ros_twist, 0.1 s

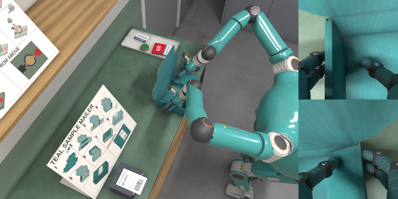R 617 -99 62, 59 13 -79, -5 -98 -20, 39, tips 0 -24 144, 12 30 146, -12 33 146. L 599 98 24, 50 7 -86, -13 -98 -16, 47, tips 0 31 144, 12 -34 147, -12 -33 147. Base. Camera 338 827 1199, 26 -51 -82, -91 -41 -4

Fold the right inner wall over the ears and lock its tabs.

right_twist: {linear: {x: 0.000, y: -0.004, z: -0.027}, angular: {x: -0.38, y: -0.05, z: -0.01}}
right_gripper: {position: 0.000}
right_thumb: {thumb_x: 0.000, thumb_y: 0.037, thumb_z: -0.018}
right_index: {index_x: 0.000, index_y: -0.040, index_z: -0.013}
right_middle: {middle_x: 0.000, middle_y: -0.044, middle_z: -0.016}
left_twist: {linear: {x: 0.000, y: 0.000, z: 0.000}, angular: {x: 0.00, y: 0.00, z: 0.00}}
left_gripper: {position: 0.072}
left_thumb: {thumb_x: 0.000, thumb_y: 0.000, thumb_z: 0.000}
left_index: {index_x: 0.000, index_y: 0.000, index_z: 0.000}
left_middle: {middle_x: 0.000, middle_y: 0.000, middle_z: 0.000}
cmd_vel: {linear: {x: 0.000, y: 0.000}, angular: {z: 0.00}}
